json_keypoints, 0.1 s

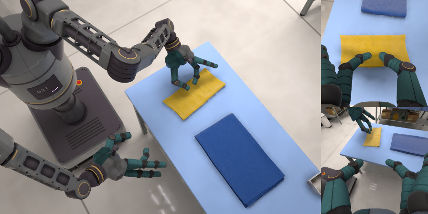R 682 231 1016, -23 81 -54, 96 28 0, 81, tips 0 -56 232, 37 164 206, 0 53 235, -37 164 206. L 504 670 854, 62 6 -78, 11 -99 2, 25, tips 0 30 231, 37 -161 210, 0 -23 233, -37 -161 210. Camera 1093 176 2396, -34 17 -93, 54 84 -5
{"right": {"points": [709.4, 134.5, 1081.3, 633.0, 217.2, 1015.8, 730.0, 245.2, 1016.1], "thumb": [0.0, -55.8, 231.9], "index": [36.8, 164.3, 206.4], "middle": [0.0, 53.4, 234.6], "ring": [-36.8, 164.3, 206.4]}, "left": {"points": [429.7, 663.3, 947.5, 506.8, 647.6, 854.0, 501.6, 692.6, 853.2], "thumb": [0.0, 30.5, 230.9], "index": [36.8, -160.9, 209.6], "middle": [0.0, -23.1, 232.9], "ring": [-36.8, -160.7, 209.6]}}

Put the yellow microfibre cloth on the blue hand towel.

{"right": {"points": [709.2, 135.0, 1080.3, 632.5, 217.5, 1014.9, 729.6, 245.8, 1014.9], "thumb": [0.0, -56.0, 231.8], "index": [36.9, 164.1, 206.8], "middle": [0.0, 53.1, 234.6], "ring": [-36.9, 164.2, 206.5]}, "left": {"points": [451.7, 664.9, 934.2, 526.5, 647.1, 838.3, 519.6, 699.1, 837.7], "thumb": [0.0, 32.0, 231.7], "index": [36.9, -163.9, 205.9], "middle": [0.0, -29.2, 234.6], "ring": [-36.9, -164.6, 206.9]}}
